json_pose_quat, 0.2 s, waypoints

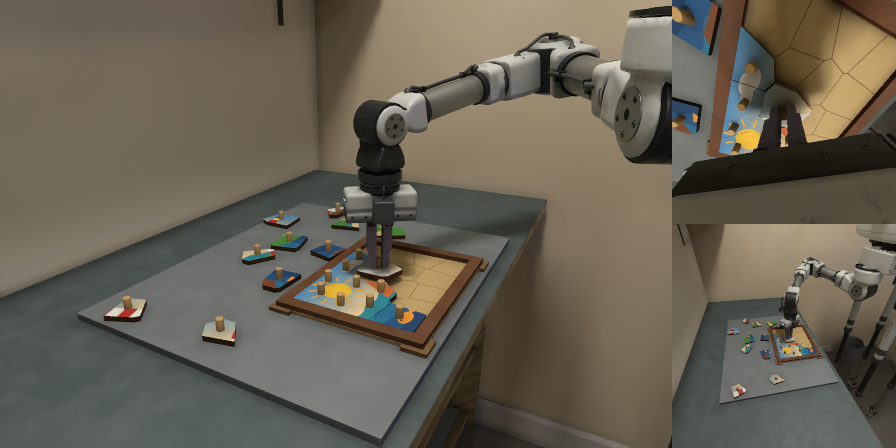R 607 -18 54, 0 0 -100, -82 -58 0, 10. Base. Camera 294 650 390, 48 -81 -35, -86 -50 -1
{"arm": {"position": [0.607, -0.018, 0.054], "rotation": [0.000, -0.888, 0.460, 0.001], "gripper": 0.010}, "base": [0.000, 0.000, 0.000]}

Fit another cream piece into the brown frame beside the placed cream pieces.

{"arm": {"position": [0.607, -0.018, 0.048], "gripper": 0.000}}
